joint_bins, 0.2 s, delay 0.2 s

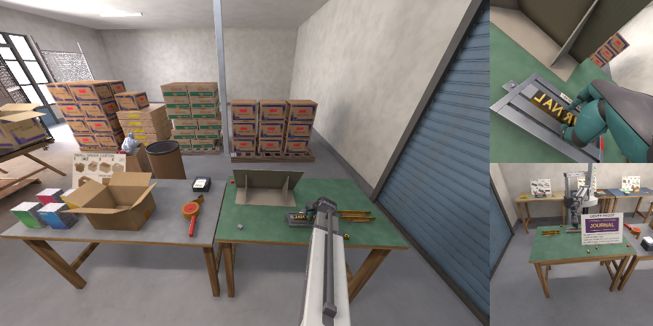R joints 41 85 73 17 -51 -28, 577 -383 38, 1 0 -100, 94 -33 1, 15, tips 15 23 122, 15 72 123, 7 34 79, -9 30 74, -18 31 65. Torso joints 582. Base. Camera 40 145 786, 83 -23 -51, -27 -96 0

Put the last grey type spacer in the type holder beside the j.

124 136 123 127 120 126 48 128 125 128 128 130 128 129 127 128 128 129 129 128 128 130 128 128 128 128
